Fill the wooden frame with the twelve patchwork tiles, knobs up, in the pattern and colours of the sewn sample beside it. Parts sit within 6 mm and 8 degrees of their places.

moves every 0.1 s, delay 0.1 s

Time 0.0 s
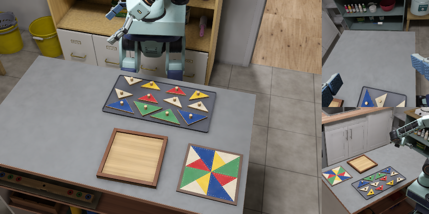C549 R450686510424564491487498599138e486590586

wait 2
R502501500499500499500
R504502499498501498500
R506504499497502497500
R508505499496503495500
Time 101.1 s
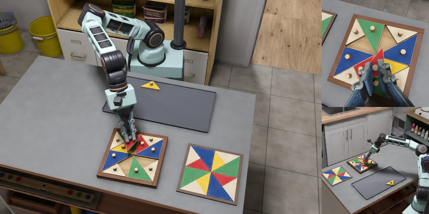C549 R470745429518588457407501463011e428696541

R492507468499482500500
R493509470500484500500
R495511478499489501500
R497511486499493501500
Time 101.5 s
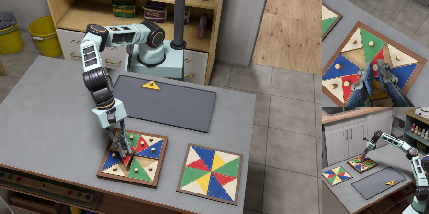C549 R466748415530588463420502440011e434709524

R497507493499496501500
R498505497
hold
R500500500
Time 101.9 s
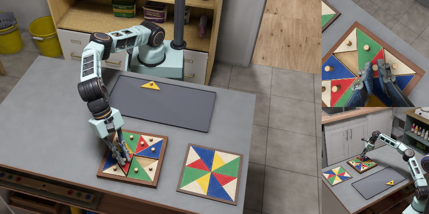C549 R466752411532588465425501434011e437713520

hold
hold
R500501499
R500502499
R500504499
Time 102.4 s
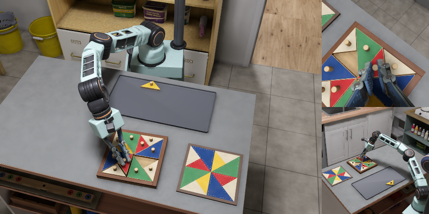C549 R466752411532588465425501434011e437713520

R500505500
R500505500
R500505500
R500505500
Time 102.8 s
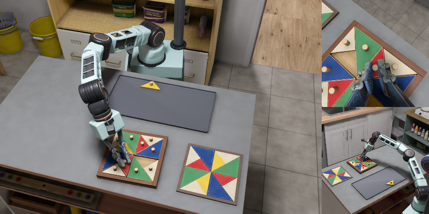C549 R466754411532588465425501434011e436714520

R500504500
hold
R500501500
hold
hold
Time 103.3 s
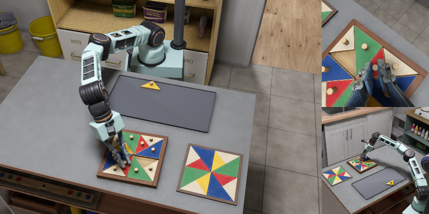C549 R466755411532588465425501434011e435714520

R500501500500499500510
R500501500500499500509
hold
hold
